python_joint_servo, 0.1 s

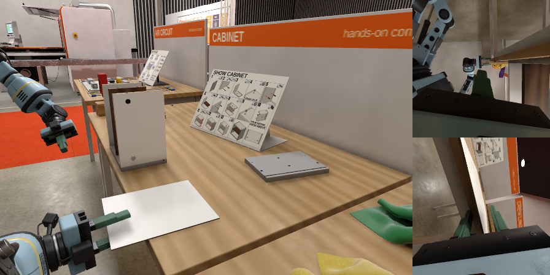R joints 60 45 -114 109 -69 -89 31, 390 -193 761, 99 12 0, 0 0 100, 40. L joints 30 81 -56 108 161 -48 33, 285 278 795, 7 -94 -34, 97 -2 26, 0. Torso joints 428. Base. Camera 314 -708 1139, 45 83 -33, 88 -47 1
right.servo_j([1.052, 0.777, -1.984, 1.904, -1.210, -1.552, 0.549])
right.gripper.move(0.040)
left.servo_j([0.519, 1.413, -0.984, 1.880, 2.818, -0.834, 0.578])
left.gripper.move(0.000)
torso.move(0.428)
base.move(0.000, 0.000, 0.000)

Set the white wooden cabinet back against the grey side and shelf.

right.servo_j([1.050, 0.776, -1.983, 1.900, -1.215, -1.554, 0.558])
right.gripper.move(0.000)
